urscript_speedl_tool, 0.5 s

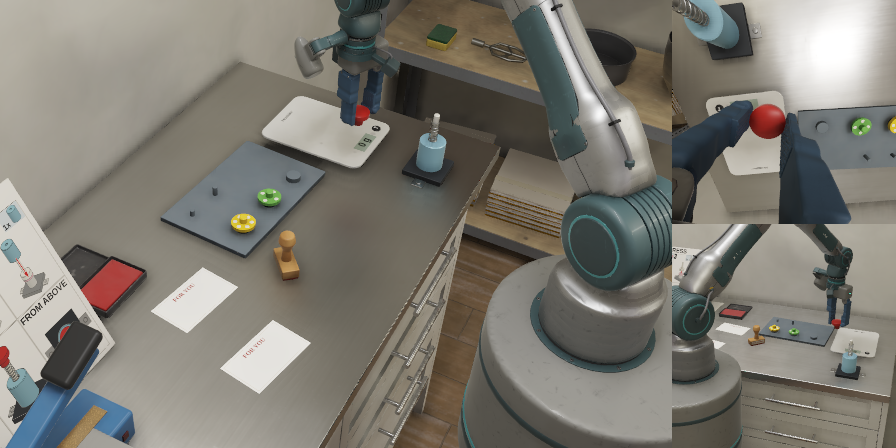R 90 924 1361, 0 100 0, -76 0 -65, 40. Camera 1965, 5 66 75, 100 -7 0

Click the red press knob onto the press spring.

speedl(in_tool([0.135, -0.175, -0.067, 0.00, 0.00, 0.00]), a=5)
rq_move(172)
